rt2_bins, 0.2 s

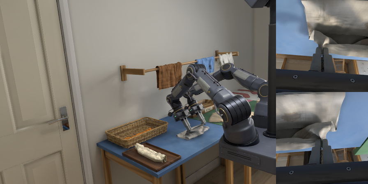R 468 -125 62, -55 -1 -84, 0 -100 1, 3. L 463 38 63, -55 0 -83, 1 -100 0, 2. Base. Camera -476 1191 631, 76 -62 -20, -64 -76 -9

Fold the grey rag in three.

0 135 128 116 128 133 128 245 135 128 116 128 134 128 245 128 128 128
